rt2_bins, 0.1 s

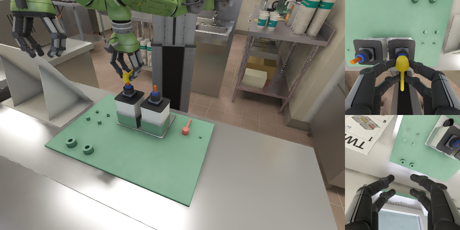R 509 -384 1154, 28 2 -96, -5 100 0, 33, tips 18 -24 147, 18 25 147, -18 24 146, -18 -24 147. L 424 -170 1050, -4 0 -100, -39 -92 2, 21, tips 18 18 146, 18 -19 145, -18 -10 143, -18 10 143. Base. Camera 1013 -21 1353, -77 2 -64, 0 100 4

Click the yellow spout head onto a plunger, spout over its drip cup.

0 128 128 128 128 128 128 188 128 128 128 128 128 128 128 128 128 128 128 128 128 128 127 129 130 128 243 128 128 128 128 128 128 128 128 128 128 128 128 128 128 128
